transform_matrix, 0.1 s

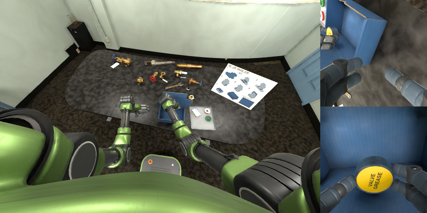R 580 -42 849, 26 -1 -97, 0 100 -1, 45, tips 0 -31 145, 12 31 147, -12 30 146. L 513 181 877, 25 -68 -69, -24 65 -72, 30, tips 0 24 146, 12 -23 147, -12 -24 147. Base. Camera 100 10 1695, 50 6 -87, 13 -99 0
right matrix: -0.966 -0.002 0.258 0.580 -0.004 1.000 -0.006 -0.042 -0.258 -0.007 -0.966 0.849; gripper: 0.045; thumb: 0.000 -0.031 0.145; index: 0.012 0.031 0.147; middle: -0.012 0.030 0.146
left matrix: -0.939 -0.236 0.249 0.513 -0.343 0.653 -0.675 0.181 -0.003 -0.720 -0.694 0.877; gripper: 0.030; thumb: 0.000 0.024 0.146; index: 0.012 -0.023 0.147; middle: -0.012 -0.024 0.147
base: 0.000 0.000 0.000

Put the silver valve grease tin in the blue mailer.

right matrix: -0.966 -0.004 0.259 0.585 -0.004 1.000 0.001 -0.020 -0.259 0.000 -0.966 0.805; gripper: 0.030; thumb: 0.000 -0.021 0.143; index: 0.012 0.021 0.145; middle: -0.012 0.021 0.145
left matrix: -0.939 -0.235 0.249 0.513 -0.343 0.652 -0.676 0.181 -0.003 -0.721 -0.693 0.877
